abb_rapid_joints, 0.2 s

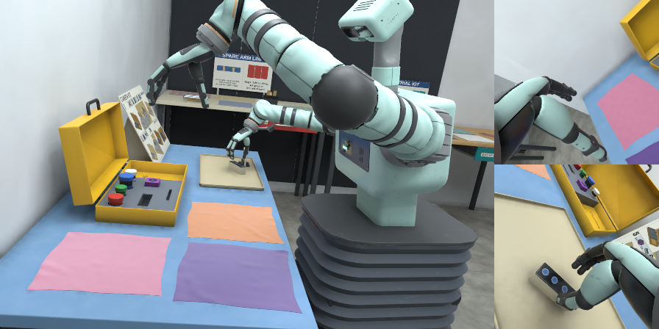R joints -29 61 40 94 121 -80 -28, 289 -592 66, 0 0 -100, 92 40 0, 43, tips 13 12 104, 18 68 105, 3 67 105. L joints 100 60 -52 99 113 -117 98, 548 153 372, 0 0 -100, -100 0 0, 81, tips 13 10 103, 18 -89 104, 3 -90 105. Torso joints 224. Base. Camera 566 955 488, -19 -94 -28, -98 17 11
T_ROB_R: MoveAbsJ [-29.2,61.2,40.4,94.2,120.8,-80.1,-27.8], vmax, fine, tool0;
T_ROB_R: g_MoveTo 42.9;
T_ROB_R: Set_thumb [12.6,11.7,104.4];
T_ROB_R: Set_index [17.7,67.6,105.0];
T_ROB_R: Set_middle [3.2,66.9,104.8];
T_ROB_L: MoveAbsJ [99.8,59.9,-52.2,99.2,112.8,-117.0,97.7], vmax, fine, tool0;
T_ROB_L: g_MoveTo 80.6;
T_ROB_L: Set_thumb [12.7,10.3,103.3];
T_ROB_L: Set_index [17.8,-89.0,104.3];
T_ROB_L: Set_middle [3.4,-89.5,105.3];
Set_torso [224.0];
Set_base [0.0,0.0,0.0];

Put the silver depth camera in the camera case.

T_ROB_R: MoveAbsJ [-28.2,60.5,39.1,93.6,119.8,-79.6,-28.6], vmax, fine, tool0;
T_ROB_R: g_MoveTo 42.7;
T_ROB_R: Set_thumb [12.6,11.6,104.4];
T_ROB_R: Set_middle [3.2,66.8,104.8];
Set_base [0.1,0.1,0.0];
